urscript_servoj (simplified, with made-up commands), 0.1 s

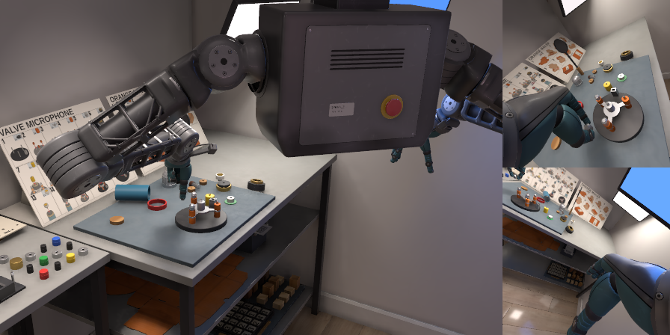R joints -50 46 37 127 74 -56 -30, 330 -418 168, 0 0 -100, 86 50 0, 96, tips 15 -12 123, 21 106 124, 4 106 125, -13 107 122. L joints -18 60 -19 135 16 -61 50, 371 261 126, -1 1 -100, -100 9 1, 3, tips 15 -33 124, 16 -58 125, 6 -44 66, -10 -42 58. Torso joints 503. Base. Camera -975 498 738, 89 -28 -37, -29 -96 3
right: servoj([-0.8778, 0.8111, 0.6403, 2.2144, 1.2843, -0.9776, -0.5152])
right: rq_move(0)
right: set_thumb([0.015, -0.012, 0.123])
right: set_index([0.021, 0.106, 0.124])
right: set_middle([0.004, 0.106, 0.125])
right: set_ring([-0.013, 0.107, 0.122])
left: servoj([-0.3117, 1.0522, -0.3326, 2.3582, 0.2725, -1.0621, 0.8730])
left: rq_move(246)
left: set_thumb([0.015, -0.033, 0.124])
left: set_index([0.016, -0.058, 0.125])
left: set_middle([0.006, -0.044, 0.066])
left: set_ring([-0.010, -0.042, 0.058])
set_torso([0.503])
set_base([0.000, 0.000, 0.0000])

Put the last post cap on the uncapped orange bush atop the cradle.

right: servoj([-0.8781, 0.8103, 0.6408, 2.2140, 1.2861, -0.9775, -0.5167])
left: servoj([-0.1437, 0.9753, -0.4717, 2.3181, 0.3336, -1.0613, 0.6993])
left: rq_move(255)
left: set_thumb([0.016, -0.037, 0.123])
left: set_index([0.016, -0.054, 0.124])
left: set_middle([0.006, -0.043, 0.066])
set_base([0.000, 0.000, -0.0001])
